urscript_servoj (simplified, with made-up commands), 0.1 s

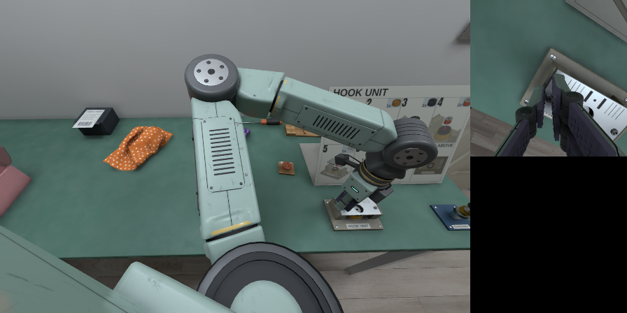R joints -39 109 86 129 73 81 -142, 552 -167 844, 0 0 -100, 80 -60 0, 7. Torso joints 599. Base. Head 22 50. Camera 227 29 1324, 60 24 -77, 37 -93 0
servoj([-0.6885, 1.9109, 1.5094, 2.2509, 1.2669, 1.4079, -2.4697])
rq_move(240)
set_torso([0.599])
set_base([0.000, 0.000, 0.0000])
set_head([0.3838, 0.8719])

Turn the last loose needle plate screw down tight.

servoj([-0.6750, 1.8558, 1.4872, 2.2419, 1.2977, 1.4606, -1.9789])
rq_move(255)
set_base([0.000, 0.000, -0.0003])
set_head([0.3826, 0.8718])
